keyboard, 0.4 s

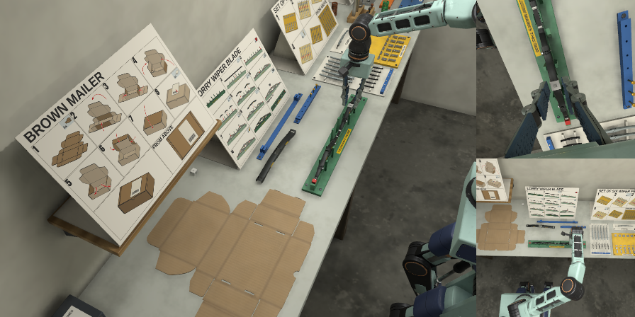R 327 985 1168, 0 100 0, -89 0 46, 26. Base. Camera 1926, -5 73 68, 100 7 0

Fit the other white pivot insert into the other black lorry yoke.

> a62 r27 s44 k2 e11 j6 z4
